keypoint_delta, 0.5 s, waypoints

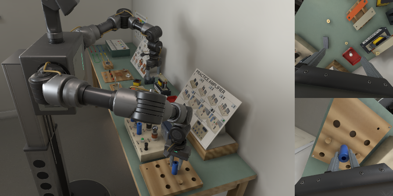R 157 797 736, 0 100 0, -89 0 46, 28. L 62 648 1392, 0 100 0, 60 0 80, 110. Base. Camera 871, 2 51 86, 100 -3 0

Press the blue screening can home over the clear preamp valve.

R497424504476500513525500488 L500500500500500500500500500
